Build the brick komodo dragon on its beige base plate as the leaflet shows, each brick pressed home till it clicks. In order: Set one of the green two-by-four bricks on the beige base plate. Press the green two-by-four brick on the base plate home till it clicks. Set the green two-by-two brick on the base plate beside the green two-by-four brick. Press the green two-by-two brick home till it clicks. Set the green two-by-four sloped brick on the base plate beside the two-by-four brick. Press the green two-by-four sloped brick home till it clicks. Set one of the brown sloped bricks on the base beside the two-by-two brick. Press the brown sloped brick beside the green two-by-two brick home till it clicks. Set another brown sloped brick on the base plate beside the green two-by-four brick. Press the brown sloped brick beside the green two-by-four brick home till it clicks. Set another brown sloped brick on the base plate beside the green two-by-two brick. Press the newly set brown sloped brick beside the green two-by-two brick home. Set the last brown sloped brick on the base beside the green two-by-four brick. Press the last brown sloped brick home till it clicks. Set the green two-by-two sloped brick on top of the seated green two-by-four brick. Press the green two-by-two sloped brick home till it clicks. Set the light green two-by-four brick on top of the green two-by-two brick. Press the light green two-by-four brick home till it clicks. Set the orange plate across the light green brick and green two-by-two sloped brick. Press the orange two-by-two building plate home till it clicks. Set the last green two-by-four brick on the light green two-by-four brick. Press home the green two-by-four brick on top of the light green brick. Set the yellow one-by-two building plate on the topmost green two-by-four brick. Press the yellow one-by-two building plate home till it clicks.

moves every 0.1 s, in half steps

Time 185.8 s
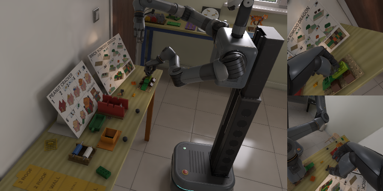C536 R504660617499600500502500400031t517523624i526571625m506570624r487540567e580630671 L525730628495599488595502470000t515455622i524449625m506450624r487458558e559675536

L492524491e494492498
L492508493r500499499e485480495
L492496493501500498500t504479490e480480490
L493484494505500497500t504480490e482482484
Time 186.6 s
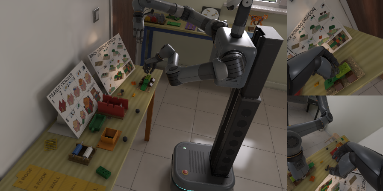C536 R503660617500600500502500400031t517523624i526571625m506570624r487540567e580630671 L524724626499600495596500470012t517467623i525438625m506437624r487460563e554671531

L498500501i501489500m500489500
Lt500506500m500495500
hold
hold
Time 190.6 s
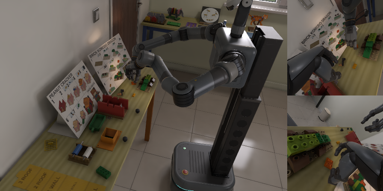C536 R495740618477597494507496400027t517516608i527576609m506544575r487540567e582664667 L497703567500600499568500426029t517476623i526430625m506430624r487460566e554657469

R500530500
R502526501
R500520500
R500514500
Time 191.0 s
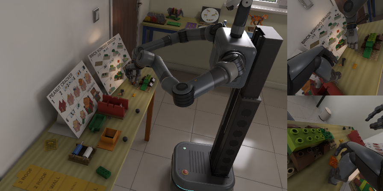C536 R495745619477597494507496400027t517516608i527576609m506544575r487540567e581667665 L497703567500600499568500426029t517476623i526430625m506430624r487460566e554657469

R501508498
R500504500
Rt500503500i500497500
Rt500505500i500495500
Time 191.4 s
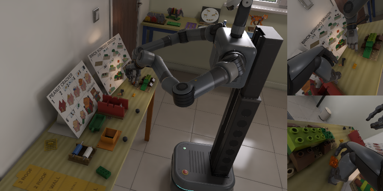C536 R495745618477597494507496400025t517518608i527575609m506544575r487540567e581667664 L497703567500600499568500426029t517476623i526430625m506430624r487460566e554657469

Rt500505500
Ri500495500
Rt500502500i500495500
Rt500502500i500495500
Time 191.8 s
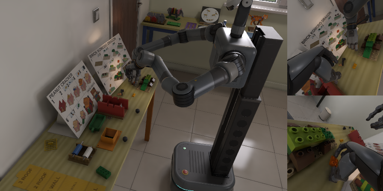C536 R495746618477597494507496400018t517522608i526568608m506544575r487540567e581668664 L497703567500600499568500426029t517476623i526430625m506430624r487460566e554657469

Rt500502500i500496500
Rt500503500i500496500
Rt500500499i500499500r500500499
Rt501502499i500498499m500500498r500500498
Rm500500497r500500497
Rt501504499i500496499m500500497r500500497
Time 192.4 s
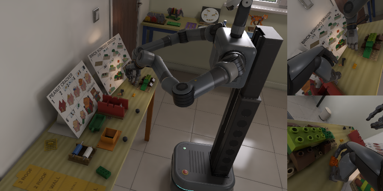C536 R495746618477597494507496400015t517524607i526566608m506544573r487540565e581668664 L497703567500600499568500426029t517476623i526430625m506430624r487460566e554657469

Rm500500497r500500497
Rt500502500m500500497
Rm500500497r500501498
hold
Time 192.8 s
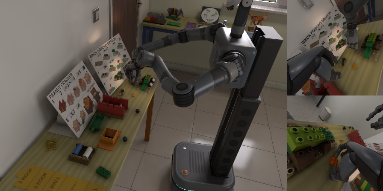C536 R495746618477597494507496400014t517524608i526566609m506544569r487541562e581667664 L497703567500600499568500426029t517476623i526430625m506430624r487460566e554657469

R500496500
R500490500
R500482500500502500500
R501476498500506500500t501504498i500494498m500500499r500500499
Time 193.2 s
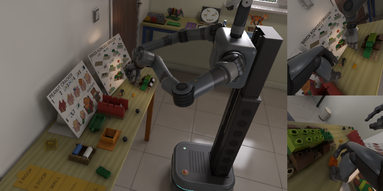C536 R495744618477597495506496400014t517524608i526566609m506544568r487541561e582667665 L497703567500600499568500426029t517476623i526430625m506430624r487460566e554657469

R502474499500518500500i500495498m500500498r500501498e514478523
R504476499500530500500t501503499i500495499
R504478501500534500500r500500499
R506480500498536499500
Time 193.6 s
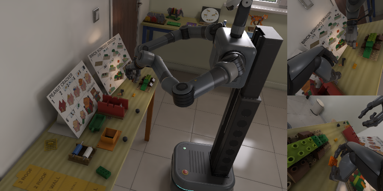C536 R496739619477597499487496401014t517524608i526566610m506544567r487542559e586662671 L497703567500600499568500426029t517476623i526430625m506430624r487460566e554657469

R506480500498536499500
R509482498500536500500
R511482499500536500500
R513482500498534499500
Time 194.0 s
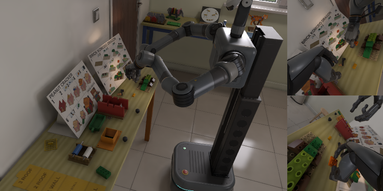C536 R498734619478597505461496408014t517524608i526566610m506544567r487542559e591657676 L497703567500600499568500426029t517476623i526430625m506430624r487460566e554657469

R513484500498536499500
R515486500500536500500e523498513
R515486500500536500500t500503498
R515486500498536499500t500504498i499494497r500500499
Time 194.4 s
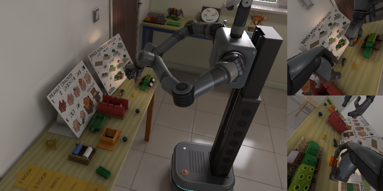C536 R501731619481598511438496422014t517524608i526566610m506544567r487542559e596657679 L497703567500600499568500426029t517476623i526430625m506430624r487460566e554657469

R517488499498536499500m500501498
R516490501500536500500t501505498i500493497r500501498
R516490501500536500500t501506497i499492496m500501498
R518490501498536499500t501507497
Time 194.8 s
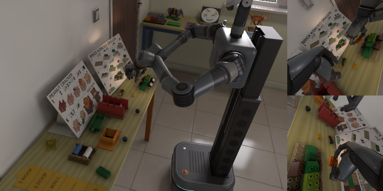C536 R505729619485598515419496441014t517525608i526566610m506545565r486542557e602663679 L497703567500600499568500426029t517476623i526430625m506430624r487460566e554657469

R518492501498536499500t501505498m500500499r500500499
R518492501500536500500i500493497
R518492501500534500500t501504498i500494497
R518492501500534500500t501503498i500495497
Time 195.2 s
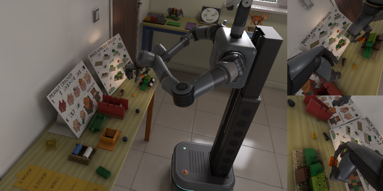C536 R509727620489598517406496465014t517525608i526566610m506545564r486542557e605668678 L497703567500600499568500426029t517476623i526430625m506430624r487460566e554657469

R519494499500536500500i500495498m500500501r500500501
R518494501500536500500
R521496500498534499500m500499502r500500502e499516489
R518496501500534500500t500502499e495516488
